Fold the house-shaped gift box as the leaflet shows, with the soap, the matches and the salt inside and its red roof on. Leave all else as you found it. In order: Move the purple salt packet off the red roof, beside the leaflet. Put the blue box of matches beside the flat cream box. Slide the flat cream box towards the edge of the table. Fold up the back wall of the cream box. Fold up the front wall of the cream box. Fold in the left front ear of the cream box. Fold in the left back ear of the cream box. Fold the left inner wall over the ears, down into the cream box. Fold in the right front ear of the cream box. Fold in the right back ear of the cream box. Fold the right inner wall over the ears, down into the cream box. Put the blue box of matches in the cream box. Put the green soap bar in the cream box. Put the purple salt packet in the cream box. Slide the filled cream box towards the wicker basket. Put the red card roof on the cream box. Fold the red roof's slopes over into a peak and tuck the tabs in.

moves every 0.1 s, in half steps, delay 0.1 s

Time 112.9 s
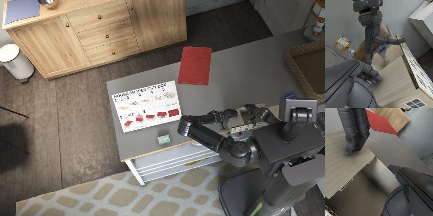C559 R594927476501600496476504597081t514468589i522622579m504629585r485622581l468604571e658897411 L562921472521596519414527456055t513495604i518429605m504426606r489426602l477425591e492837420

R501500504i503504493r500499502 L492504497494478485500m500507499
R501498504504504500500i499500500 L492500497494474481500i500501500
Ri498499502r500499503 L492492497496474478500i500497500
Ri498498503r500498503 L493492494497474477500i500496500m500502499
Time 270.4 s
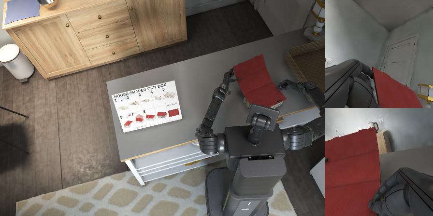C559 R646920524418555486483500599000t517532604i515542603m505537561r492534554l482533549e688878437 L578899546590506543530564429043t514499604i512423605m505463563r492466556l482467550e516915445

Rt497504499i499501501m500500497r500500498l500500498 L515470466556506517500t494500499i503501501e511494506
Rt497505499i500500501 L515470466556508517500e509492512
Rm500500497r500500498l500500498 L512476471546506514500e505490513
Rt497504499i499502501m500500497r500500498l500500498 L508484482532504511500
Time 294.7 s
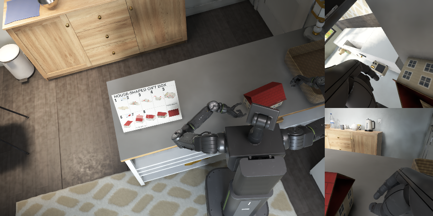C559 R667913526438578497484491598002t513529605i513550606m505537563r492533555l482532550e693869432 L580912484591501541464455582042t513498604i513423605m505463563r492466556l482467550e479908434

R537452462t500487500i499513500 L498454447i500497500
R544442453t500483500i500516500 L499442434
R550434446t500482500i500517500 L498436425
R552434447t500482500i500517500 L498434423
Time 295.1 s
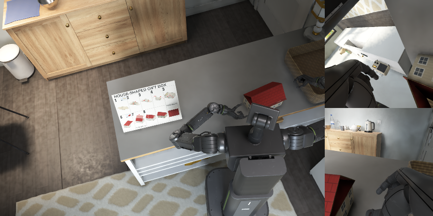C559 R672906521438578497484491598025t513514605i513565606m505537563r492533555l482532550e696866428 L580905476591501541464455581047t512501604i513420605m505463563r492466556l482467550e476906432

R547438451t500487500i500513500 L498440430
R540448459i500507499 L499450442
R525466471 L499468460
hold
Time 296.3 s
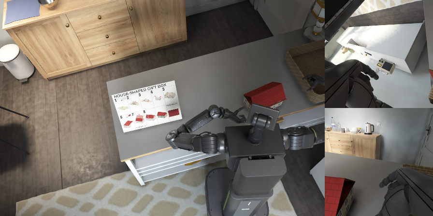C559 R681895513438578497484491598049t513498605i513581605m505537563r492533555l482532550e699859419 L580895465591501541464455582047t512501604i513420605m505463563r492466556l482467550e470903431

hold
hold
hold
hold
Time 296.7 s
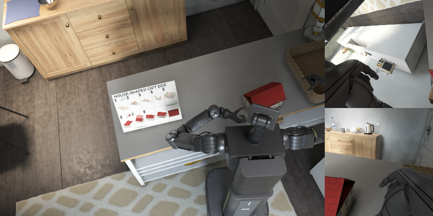C559 R681895513438578497484491598049t513498605i513581605m505537563r492533555l482532550e699859419 L580895465591501541464455582047t512501604i513420605m505463563r492466556l482467550e470903431

done
